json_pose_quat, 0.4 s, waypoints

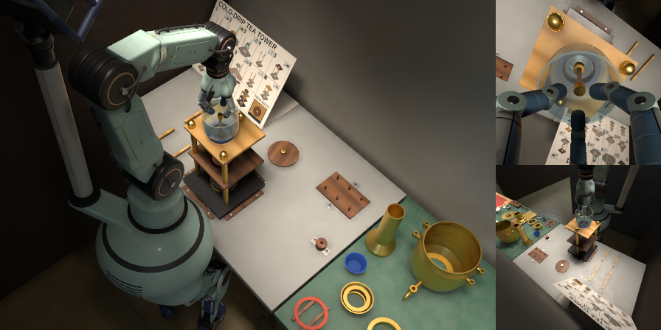R 246 -53 1123, 0 0 -100, 38 92 0, 31, tips 0 -24 146, 20 11 146, -21 12 147. Base. Camera -583 -529 2256, 51 24 -83, 43 -90 1
{"arm": {"position": [0.246, -0.053, 1.123], "rotation": [0.001, 0.196, 0.981, -0.001], "gripper": 0.031, "thumb": [0.000, -0.024, 0.146], "index": [0.020, 0.011, 0.146], "middle": [-0.021, 0.012, 0.147]}, "base": [0.000, 0.000, 0.000]}

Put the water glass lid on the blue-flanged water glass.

{"arm": {"position": [0.290, -0.078, 1.143], "rotation": [-0.001, 0.220, 0.976, 0.002], "gripper": 0.053, "thumb": [0.000, -0.035, 0.146], "index": [0.030, 0.017, 0.146], "middle": [-0.030, 0.018, 0.147]}}
